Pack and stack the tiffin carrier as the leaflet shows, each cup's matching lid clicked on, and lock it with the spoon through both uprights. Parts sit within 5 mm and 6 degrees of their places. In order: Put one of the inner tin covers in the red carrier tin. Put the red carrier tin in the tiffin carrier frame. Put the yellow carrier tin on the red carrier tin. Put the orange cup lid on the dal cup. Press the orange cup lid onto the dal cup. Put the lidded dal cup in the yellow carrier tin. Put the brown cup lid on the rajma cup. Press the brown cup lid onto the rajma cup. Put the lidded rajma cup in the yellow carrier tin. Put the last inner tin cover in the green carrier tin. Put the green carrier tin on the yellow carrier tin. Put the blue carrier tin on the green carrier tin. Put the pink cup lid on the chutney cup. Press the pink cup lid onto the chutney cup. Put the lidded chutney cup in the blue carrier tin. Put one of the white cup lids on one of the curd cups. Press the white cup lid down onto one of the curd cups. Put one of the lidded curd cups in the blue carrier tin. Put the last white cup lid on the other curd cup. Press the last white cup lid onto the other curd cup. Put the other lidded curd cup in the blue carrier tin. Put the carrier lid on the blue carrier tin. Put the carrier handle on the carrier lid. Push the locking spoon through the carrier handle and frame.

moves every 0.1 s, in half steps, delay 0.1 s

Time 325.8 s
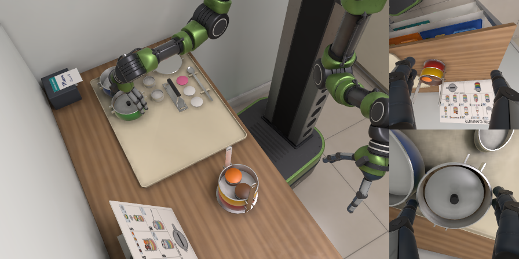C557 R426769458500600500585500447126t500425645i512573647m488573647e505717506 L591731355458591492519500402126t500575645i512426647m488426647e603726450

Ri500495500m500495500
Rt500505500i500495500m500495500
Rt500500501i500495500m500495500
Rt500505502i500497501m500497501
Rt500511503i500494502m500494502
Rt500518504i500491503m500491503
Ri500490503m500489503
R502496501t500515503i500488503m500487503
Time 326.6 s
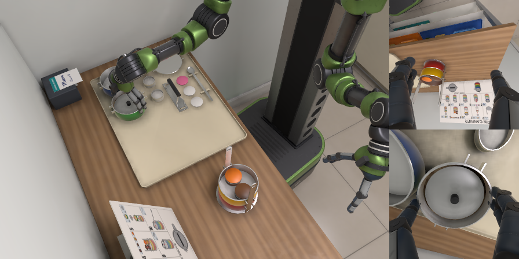C557 R426768458500600500585500447119t500432646i512568647m488568647e505717506 L591731355459591492519500402126t500575645i512426647m488426647e603726450

R502492501
R502482501
R502470501t500513503
R501458503
R501450503
R501460503
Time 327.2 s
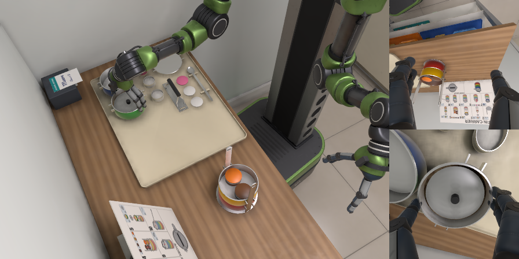C557 R426765458500600500585500447118t500433646i512568647m488568647e505717506 L591731355459591492519500402126t500575645i512426647m488426647e603726450

hold
hold
hold
R523480482500492500500
R545464465500482500500
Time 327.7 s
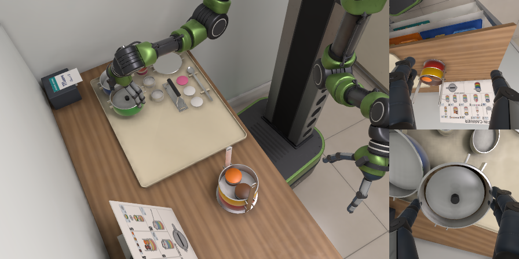C557 R427759457500600500585500448118t500433646i512568647m488568647e505717505 L591731355459591492519500402126t500575645i512426647m488426647e603726450

R570446444500470500500
R582438432500462500500
R588432426500458500500
R589432424500458500500
R589432424500458500500
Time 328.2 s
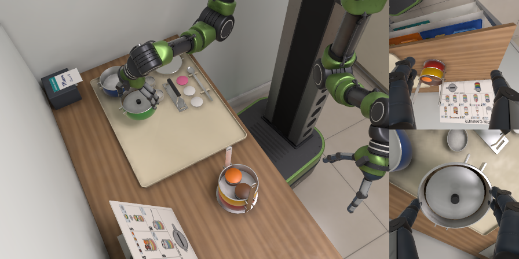C557 R441748444500600500595500470118t500433646i512568647m488568647e510718503 L591731355459591492519500402126t500575645i512426647m488426647e603726450

R589430424498458499500
R589430424499456497500
R589430424499456497500
R587430423501456498500
R587430423500456500500
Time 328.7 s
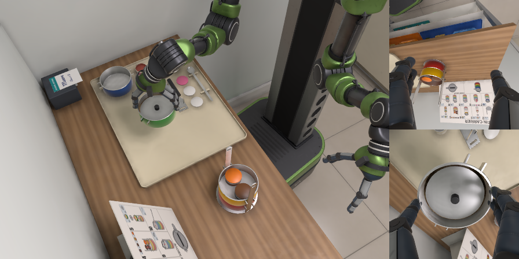C557 R460734426500600500600500502118t500433646i512568647m488568647e515716496 L591731355459591492519500402126t500575645i512426647m488426647e603726450

R589430424498456499500
R589432422498458499500
R589434422498458499500
R591438423498458499500
R591440423498458499500
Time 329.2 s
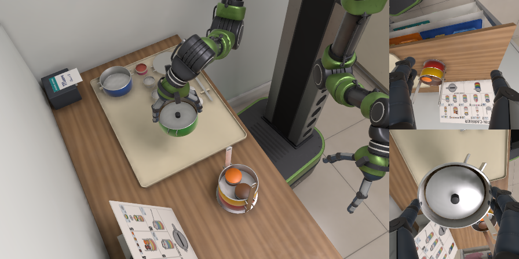C557 R481718406500600500593500538118t500433646i512568647m488568647e520710482 L591731355459591492519500402126t500575645i512426647m488426647e603726450

R595444421499458497500
R596450419500458500500
R598458418500456500500
R598468418498458499500
R599480416498458499500
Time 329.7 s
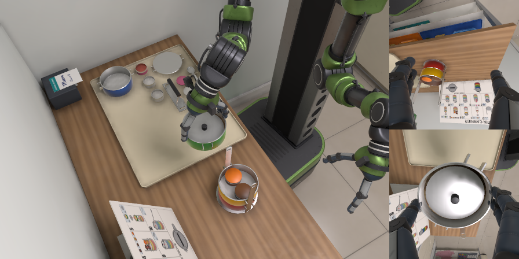C557 R500709389500600501578500563118t500433646i512568647m488568647e525703472 L591731355459591492519500402126t500575645i512426647m488426647e603726450

R599496416498460499500
R597510417498462499500
R584522429498468499500
R565526443498476499500
R539520468498486499500
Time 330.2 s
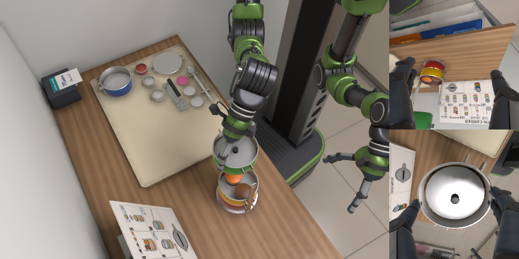C557 R520711371500600501557499582118t500433646i512568647m488568647e532695462 L591731355458591492519500402126t500575645i512426647m488426647e603726450

R518510487
hold
Rt500512502i500487503m500486503
R498496504498500499500
hold
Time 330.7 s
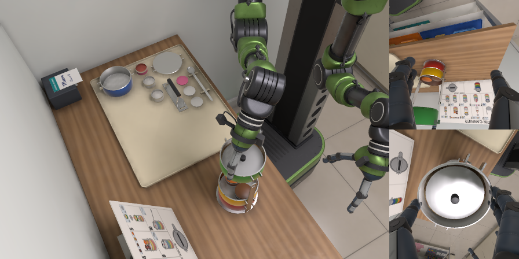C557 R524713368500600500553500585118t500432646i512568647m488568647e534693461 L591731355458591492519500402126t500575645i512426647m488426647e603726450

R500498504
R500508504
R499522506
R499538506
R500548504
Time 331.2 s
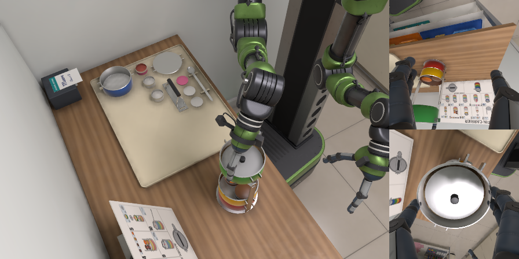C557 R523716368501600500553500585118t500432645i512567647m488567647e534694462 L591731355458591492519500402126t500575645i512426647m488426647e603726450

R501552503
R501556503
R500562504
R500568504
R500576504
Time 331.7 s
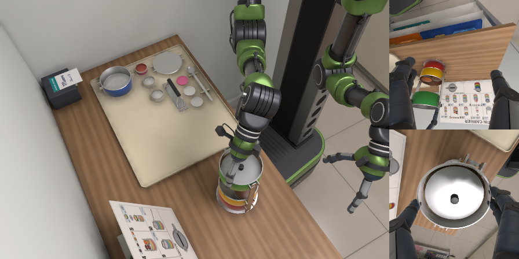C557 R523729368500600500553500585118t500432645i512567647m488567647e534698465 L591731355458591492519500402126t500575645i512426647m488426647e603726450

R500578504
R501564503
R501548503
R501532503
R500524504
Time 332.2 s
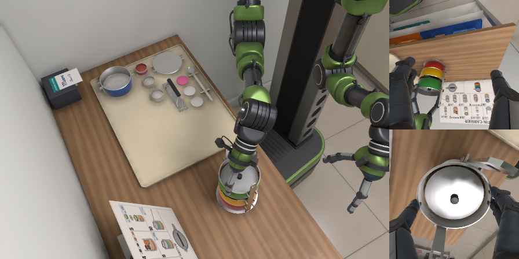C557 R523744368501600500553499585118t500432645i512567647m488567647e534701469 L591731355458591492519500402126t500575645i512426647m488426647e603726450

hold
hold
R499498502
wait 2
R501500503t500510502i500491502m500491502
Rt500503501i500497501m500497501
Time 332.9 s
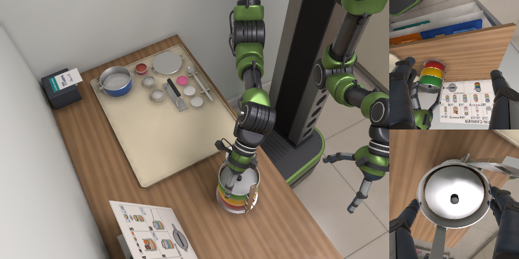C557 R523746368501600500553499585119t500432645i512568647m488568647e534701469 L591731355458591492519500402126t500575645i512426647m488426647e603726450

Rt500499500i500501500m500501500
Rt500498500i500502500m500502500
Rt500497500i500503500m500503500
Rt500496500i500503500m500504500
Rt500495500i500503500
Rt500497501i500502500m500502500
Rm500501500
Ri500501500
hold
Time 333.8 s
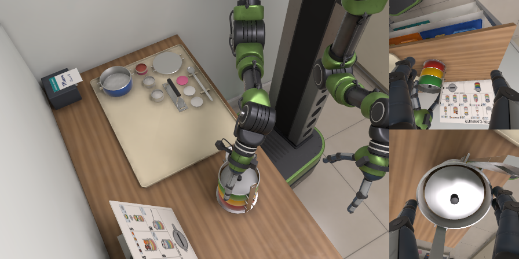C557 R523746368501600500553500585126t500424645i512573647m488574647e534701469 L591731355458591492519500402126t500575645i512426647m488426647e603726450

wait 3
R501492503
R501470503
R500448504498502499500
R494442512500506500500
R486452527500512500500
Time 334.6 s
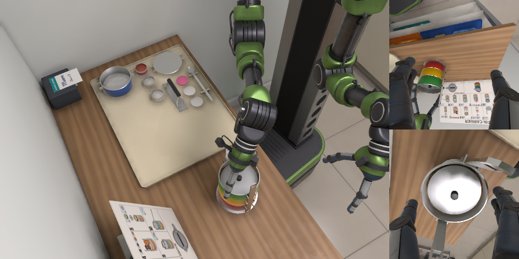C557 R523741368501600499554500584126t500425646i512574647m488574646e534701468 L591731355458591492519500402126t500575645i512426647m488426647e603726450

R468466553500522500500
R453476579500530500500
R437486600500536500500
R426494608502540501500
R419502614502542501500
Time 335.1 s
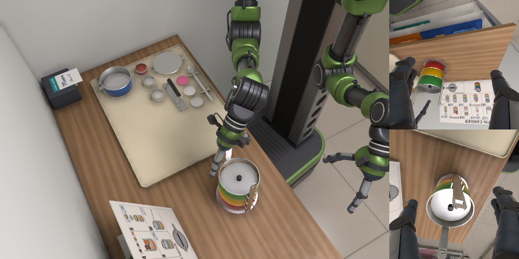C557 R515735382501600499569501572126t500425646i512574647m488574646e532707475 L591731355458591492519500402126t500575645i512426647m488426647e603726450

R416506612502542501500
R412510610502542501500
R409512606502542501500
R408516605502542501500
R406518604503542499500
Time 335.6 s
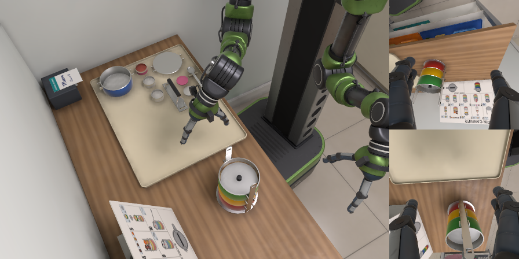C557 R494737408500600499590500544126t500425646i512574647m488574646e527717493 L591731355458591492519500402126t500575645i512426647m488426647e603726450

R403518601502542501500
R402518598502542501500
R401520595502544501500
R401522595502544501500
R400524595500544500500
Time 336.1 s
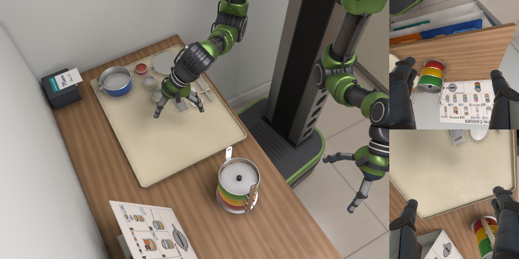C557 R475741428500600499599500516126t500425646i512574647m488574646e523720502 L591731355458591492519500402126t500575645i512426647m488426647e603726450

R399524592500542500500
R397524591502542501500
R397526591502542501500
R396526588501542503500
R396526588499542502500
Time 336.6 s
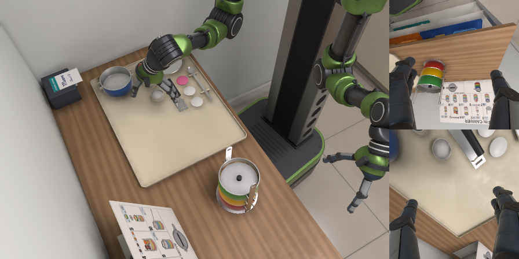C557 R453747448501600500599499484126t500425646i512574647m488574646e519722509 L591731355458591492519500402126t500575645i512426647m488426647e603726450

R396526588501540503500
R396526588502540501500
R398526589502540501500
R398526589500540500500
R401526591499538502500
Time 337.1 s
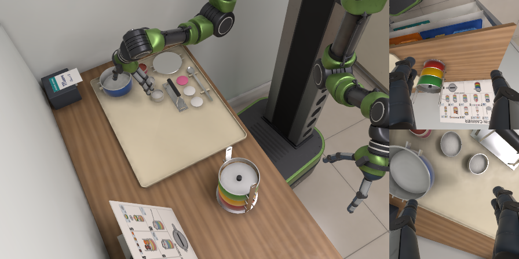C557 R430753467501600500589499454126t500425646i512574647m488574646e511720512 L591731355458591492519500402126t500575645i512426647m488426647e603726450

R404526590501536503500
R419522584501530503500
R435516570502524501500
R461510545
R482502522
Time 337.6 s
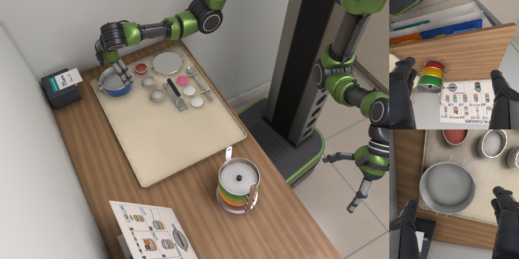C557 R412758485501600500576499435126t500425646i512574647m488574646e501718514 L591731355458591492519500402126t500575645i512426647m488426647e603726450

R496500507499502502500
hold
hold
R504520500502500501500
R504540500
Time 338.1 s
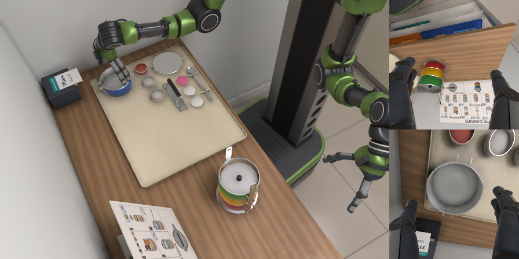C557 R410758487500600499575500433126t500425646i512574647m488574646e499717514 L591731355458591492519500402126t500575645i512426647m488426647e603726450

R504554500
R502552501
R502534501
R502516501
hold
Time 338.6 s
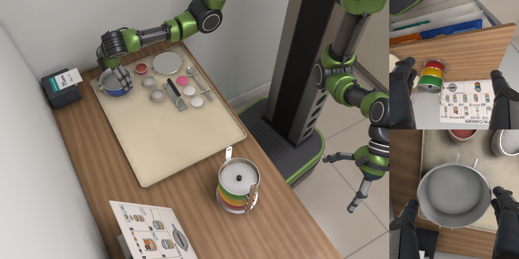C557 R411768486500600500575500433126t500425646i512574647m488574646e501718514 L591731355459591492519500402126t500575645i512426647m488426647e603726450

Rt500504500i500496500m500496500
Rt500505500i500495500m500495500
Rm500495500
Rt500501500i500496500m500495500
Rt500498500i500496500m500495500
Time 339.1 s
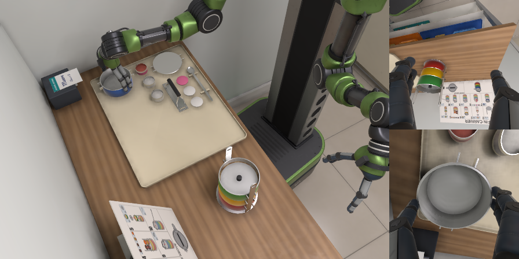C557 R411768486500600500575500433123t500429646i512569647m488569647e501718515 L591731355459591492519500402126t500575645i512426647m488426647e603726450

Rt500501500i500501500m500499500
Rt500508502i500498501m500498501
Rt500515503i500493502m500495502
Rt500516504i500489503m500489503
R502494501t500513503i500488503m500488503
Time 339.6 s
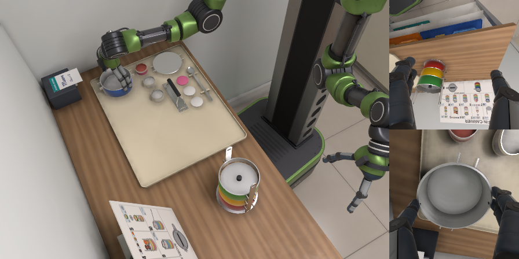C557 R411768486500600500575500433119t500432646i512568647m488568647e501718515 L591731355459591492519500402126t500575645i512426647m488426647e603726450

R500490500i500487503m500486503
R500480500t500512503
R500470500
R502460501t500513503
R504454502
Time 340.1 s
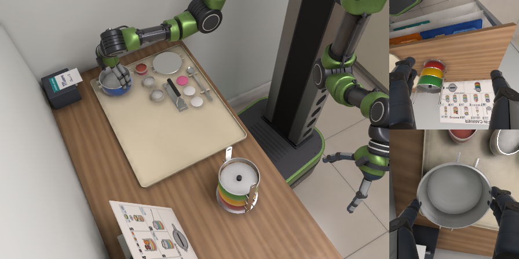C557 R411765486500600500575500433119t500432646i512568647m488567647e500718514 L591731355459591492519500402126t500575645i512426647m488426647e603726450

R501464503
hold
hold
R502498501
hold
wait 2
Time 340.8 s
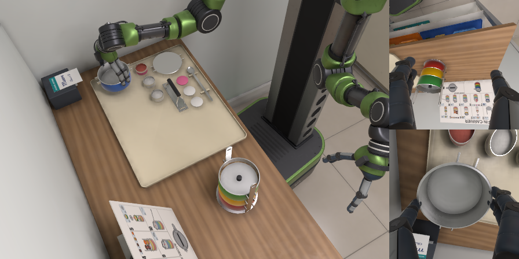C557 R411760486500600500575500433118t500432646i512568647m488567647e500717514 L591731355459591492519500402126t500575645i512426647m488426647e603726450

R523484481500494500500
R544470458500488500500
R571456433500480500500
R581450420500474500500
R592448412500470500500
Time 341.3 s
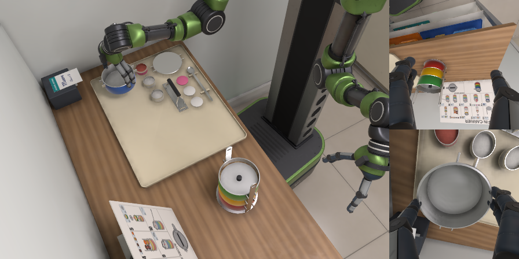C557 R419755478500600500580501440118t500432646i512568647m488567647e503718513 L591731355459591492519500402126t500575645i512426647m488426647e603726450

R591448410498468499500
R591450410498468499500
R591450410499466497500
R591450410501466498500
R592450408500464500500
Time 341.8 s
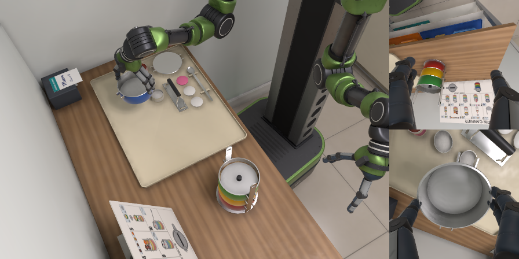C557 R438744458499600500592501461118t500432646i512568647m488567647e511720509 L591731355459591492519500402126t500575645i512426647m488426647e603726450

R591448410498464499500
R591448410498464499500
R590446412499464497500
R590446412498464499500
R590444412498466499500
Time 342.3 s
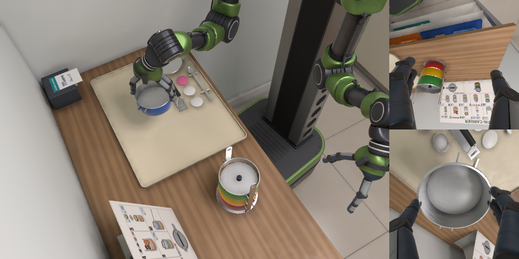C557 R458733437499600500599501487118t500432646i512568647m488567647e515718501 L591731355459591492519500402126t500575645i512426647m488426647e603726450

R589442411498466499500
R589442411500466500500
R588442412500464500500
R590444413498464499500
R590446412499464497500
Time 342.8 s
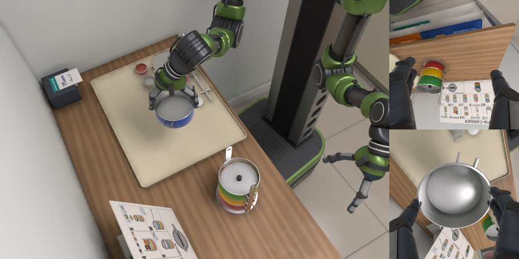C557 R477721417499600500599501514118t500432646i512568647m488567647e519713488 L591731355459591492519500402126t500575645i512426647m488426647e603726450

R590448412499466497500
R591452410498466499500
R593456411498464499500
R596462410498462499500
R597472408498460499500
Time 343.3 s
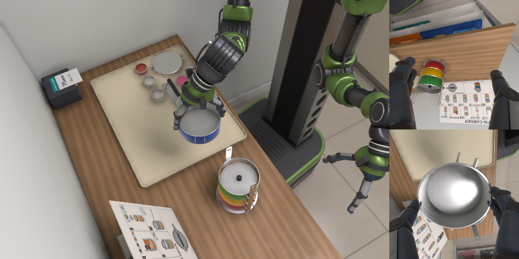C557 R496711396500600500592500540118t500432646i512568647m488567647e524705474 L591731355459591492519500402126t500575645i512426647m488426647e603726450

R597482408498460499500
R595498407498458499500
R593512411498458499500
R580524422498462499500
R565528439498470499500
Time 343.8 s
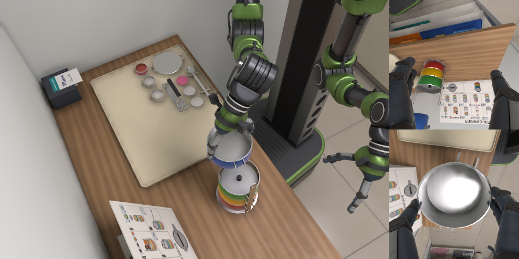C557 R517709375500600500575500566118t500432646i512568647m488567647e532695463 L591731355459591492519500402126t500575645i512426647m488426647e603726450

R539520464498480499500
R518510487
hold
hold
hold
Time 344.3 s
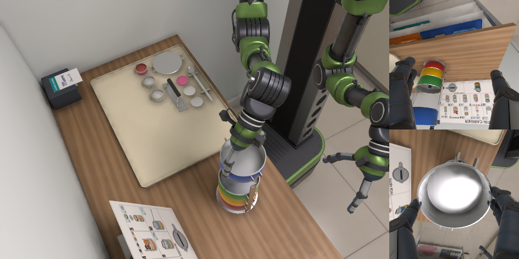C557 R524713368500600500567500574118t500432646i512568647m488567647e535692460 L591731355458591492519500402126t500575645i512426647m488426647e603726450

hold
hold
R499514502497500501500
R499532502
R498548504
R500556504
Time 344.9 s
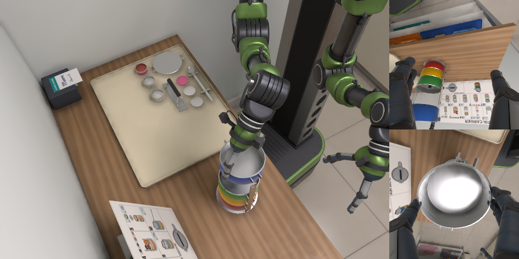C557 R524716368500600499567501574118t500432646i512568647m488567647e535693461 L591731355458591492519500402126t500575645i512426647m488426647e603726450

R500562504
R501562503
R501558503
R501550503
R500540504
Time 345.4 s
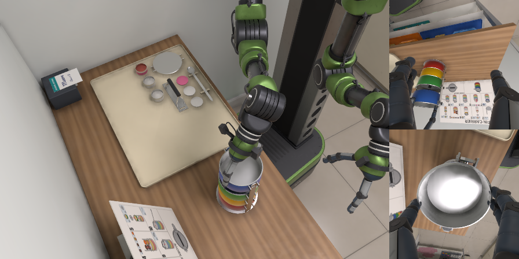C557 R524730368500600499567501574118t500432646i512568647m488567647e535697465 L591731355458591492519500402126t500575645i512426647m488426647e603726450

R500530504
hold
hold
R501500503
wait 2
Rt500506502i500494502m500493502
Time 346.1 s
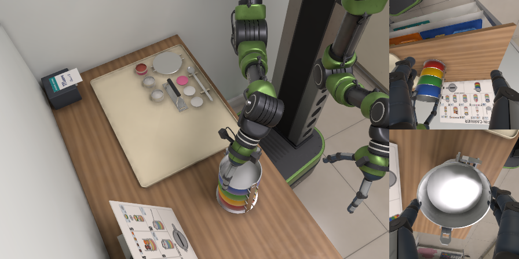C557 R524735368500600499567500574120t500431646i512569647m488568647e535699466 L591731355458591492519500402126t500575645i512426647m488426647e603726450

Rt500501500i500500501m500500501
Rt500498500i500502500m500502500
Rt500497500i500502500m500503500
Rt500497501i500503500m500503500
hold
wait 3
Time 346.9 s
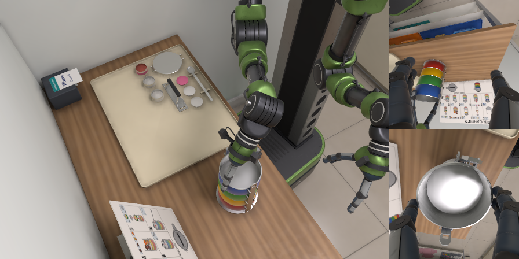C557 R524735368500600499567501574126t500427647i512573647m488572647e535699466 L591731355458591492519500402126t500575645i512426647m488426647e603726450

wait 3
R499486502
R499462502
R498448508500502500500t500506499i500493500m500492500
R494452520500506500500t500510499i500489500m500488500
R484468539500512500500i500490499
R474486563500516500500t500509499i500491499m500490500
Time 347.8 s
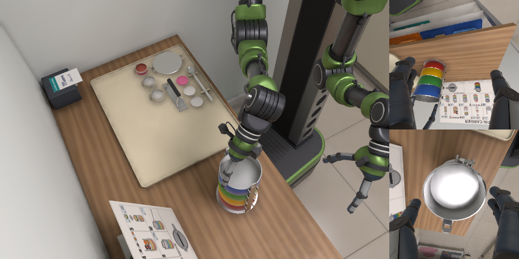C557 R523728369500600499568501574116t500432647i512566648m488565647e535698465 L591731355458591492519500402126t500575645i512426647m488426647e603726450

R464500587501520498500t500510499i500490499m500489499
R458508604501522498500t500510500i500489500m500489500
R453514613503524499500t500511500i500488500m500489500
R454518616502522501500t500512500i500488500m500488500
R456522617502522501500t500511500i500488500m500488500
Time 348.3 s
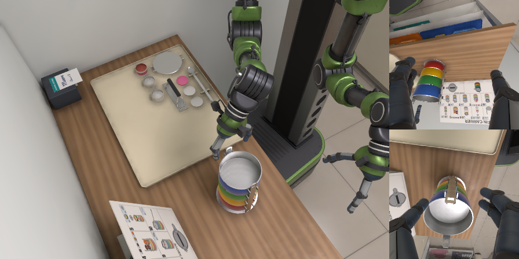C557 R516728387501600498578500563086t500447646i512551647m488550647e533708477 L591731355458591492519500402126t500575645i512426647m488426647e603726450

R458524618502522501500t500511500i500488500m500488500
R458524618503524499500t500510500i500495500m500495500
R458526618503524499500t500505500i500495500m500495500
R458526616503524499500t500501500i500499500m500499500
R458528616502524501500t500505499i500494499m500494499
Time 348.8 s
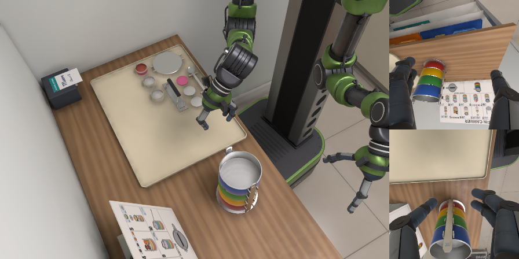C557 R507733412501600499587500549058t500462646i512538647m488537647e531719496 L591731355458591492519500402126t500575645i512426647m488426647e603726450

R460528617502524501500t500502500i500497500m500498500
R462530618502524501500t500506499i500496500m500496500
R460532617500524500500t500499500i500500501m500501500
R461534615500524500500t500499500m500501500
R461536615503526499500i500501500
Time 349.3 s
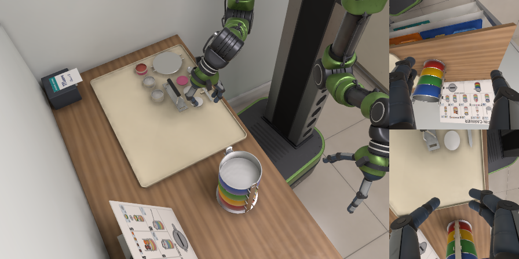C557 R498740437501600499595500532050t500466645i512534647m488533646e532725517 L591731355458591492519500402126t500575645i512426647m488426647e603726450

R462538613503528499500
R462540613502528501500
R461542610500530500500
R459544610500532500500
R459548607500534500500
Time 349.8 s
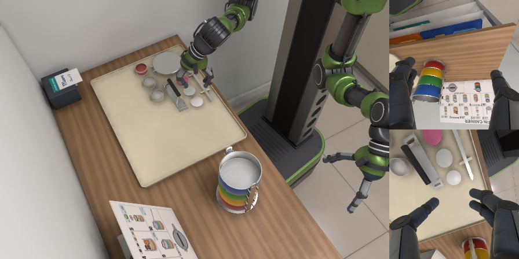C557 R489749464501600499600499509053t500465645i512534647m488534646e539726541 L591731355458591492519500402126t500575645i512426647m488426647e603726450

R456554603502534501500
R451558599502534501500
R451556587502534501500
R454550571502530501500
R466536548502522501500
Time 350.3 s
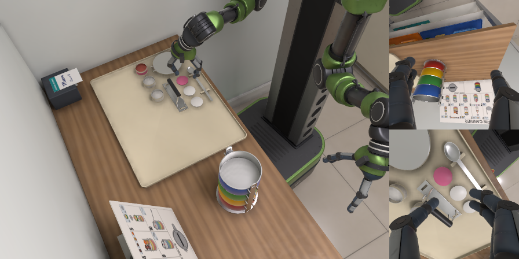C557 R479761485502600499599498483053t500465645i512534647m488534646e549724549 L591731355458591492519500402126t500575645i512426647m488426647e603726450

R483520525
hold
hold
hold
R501518503
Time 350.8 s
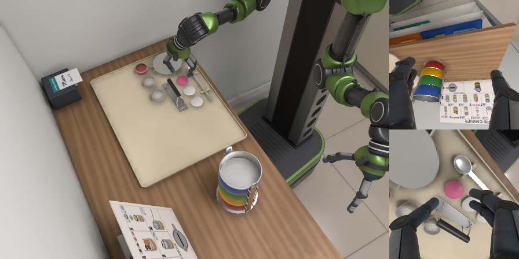C557 R476765490502600499597498476053t500465645i512534647m488534646e550724548 L591731355458591492519500402126t500575645i512426647m488426647e603726450

R499538502
R501550503
R500548500
R502544501
R502538501
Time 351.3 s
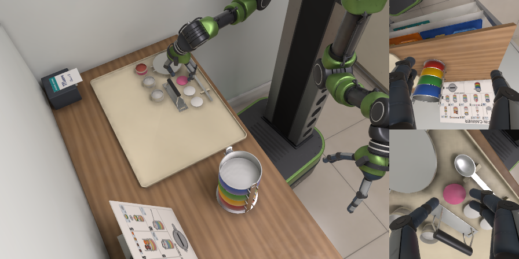C557 R476772490502600500597498476053t500465645i512534647m488534646e551724549 L591731355458591492519500402126t500575645i512426647m488426647e603726450

R502526501
hold
hold
hold
hold
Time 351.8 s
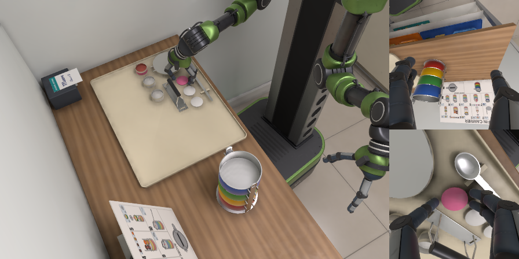C557 R476777490501600500597499476052t500465645i512534646m488534646e551723549 L592731355458591492519500402126t500575645i512426647m488426647e603726450

Rt500505500i500495500m500495500
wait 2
Rt500505500i500495500m500495500
Ri500495500m500495500
Rt500504500i500495500
Rt500501500i500499500m500499500
